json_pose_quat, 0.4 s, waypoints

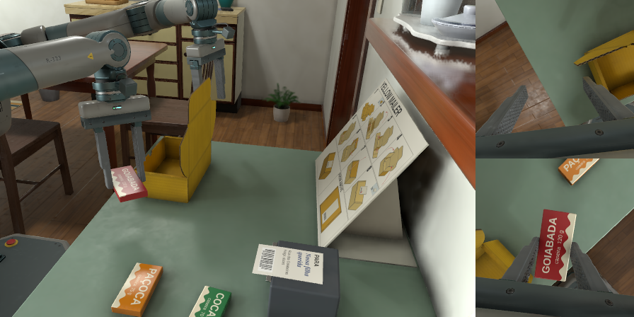R 642 -237 115, 12 -16 -98, -79 -62 0, 55. L 732 181 156, 11 0 -99, -33 -94 -4, 100. Base. Camera 975 -923 541, -13 88 -45, 99 16 4
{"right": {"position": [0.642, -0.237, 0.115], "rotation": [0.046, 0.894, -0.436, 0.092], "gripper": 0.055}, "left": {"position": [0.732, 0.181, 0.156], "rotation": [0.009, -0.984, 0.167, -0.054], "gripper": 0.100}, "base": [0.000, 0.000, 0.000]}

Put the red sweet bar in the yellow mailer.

{"right": {"position": [0.667, -0.101, 0.114], "rotation": [0.019, 0.979, -0.176, 0.103], "gripper": 0.045}}
